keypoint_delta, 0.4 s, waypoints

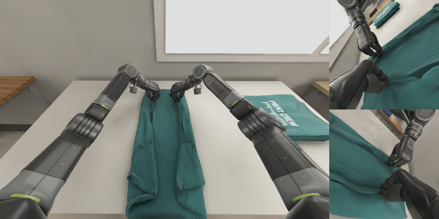R 72 476 496, 0 100 7, -98 -1 18, 0, tips 16 41 125, 22 52 126, 3 51 126, -11 43 120, -28 49 109. L -66 476 501, 0 100 6, -98 1 -18, 0, tips 14 -41 124, 22 -48 125, 6 -49 126, -12 -47 122, -27 -49 109. Base. Head 0 42. Camera 1309, 0 75 66, 100 0 0

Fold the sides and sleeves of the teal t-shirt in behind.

R498498509500500510500500510t504537481i496478490m502489494r500500500l500500500 L500498509500500510500500510t506466482i497519491m499511494r500499499l499501500 B500500500
